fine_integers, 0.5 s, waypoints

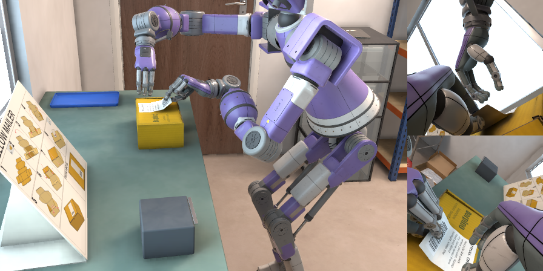R 565 -17 961, 7 0 -100, 10 100 1, 30, tips 15 24 124, 21 69 126, 4 70 125, -12 70 121. L 501 -2 930, 83 20 -52, -51 -14 -85, 0, tips 16 -41 123, 17 -51 125, 6 -45 62, -10 -43 56. Base. Camera 690 1401 1480, -20 -88 -44, -98 21 2
56473,-1660,96078,1469,30694,48,3006,1508,2427,12428,2111,6890,12557,414,6975,12502,-1234,6968,12141,50051,-158,93003,-17611,13626,-7758,0,1591,-4068,12326,1724,-5105,12479,646,-4488,6229,-1007,-4333,5590,0,0,0

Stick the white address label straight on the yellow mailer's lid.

56703,-42,92242,812,30713,-621,3008,1521,2475,12448,2109,6891,12559,411,6971,12505,-1236,6965,12144,50052,-173,93014,-17611,13639,-7761,0,1766,-5031,11964,1859,-4022,12018,646,-4486,6214,-1006,-4343,5594,7,-10,-1
